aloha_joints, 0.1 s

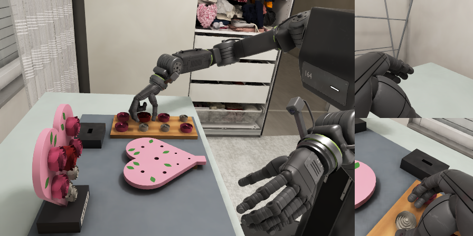R joints 50 47 -58 91 63 -47 38, 592 -171 68, -5 41 -91, 99 12 0, 40, tips 13 13 104, 20 66 105, 5 66 105, -8 34 55, -18 33 50. L joints -4 30 12 139 -3 -74 86, 484 360 211, 77 -15 -61, -38 -88 -27, 81, tips 13 10 103, 18 -89 104, 3 -90 105, -11 -90 102, -24 -88 86. Torso joints 666. Base. Camera 653 646 480, -18 -88 -44, -98 16 8
[-0.075, 0.517, 0.201, 2.420, -0.054, -1.297, 1.494, 1.00, 0.013, 0.010, 0.103, 0.018, -0.089, 0.104, 0.003, -0.090, 0.105, -0.011, -0.090, 0.102, -0.024, -0.088, 0.086, 0.865, 0.818, -1.015, 1.586, 1.099, -0.819, 0.660, 0.50, 0.013, 0.013, 0.104, 0.020, 0.066, 0.105, 0.005, 0.066, 0.105, -0.008, 0.034, 0.055, -0.018, 0.033, 0.050, 0.666, 0.000, 0.000, 0.000]

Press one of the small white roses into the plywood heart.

[-0.075, 0.517, 0.201, 2.420, -0.054, -1.297, 1.494, 1.00, 0.013, 0.010, 0.103, 0.018, -0.089, 0.104, 0.003, -0.089, 0.105, -0.011, -0.090, 0.102, -0.024, -0.088, 0.086, 0.868, 0.814, -1.020, 1.581, 1.092, -0.819, 0.663, 0.50, 0.013, 0.013, 0.104, 0.020, 0.066, 0.105, 0.005, 0.066, 0.106, -0.008, 0.034, 0.055, -0.018, 0.033, 0.050, 0.666, 0.000, 0.000, 0.000]
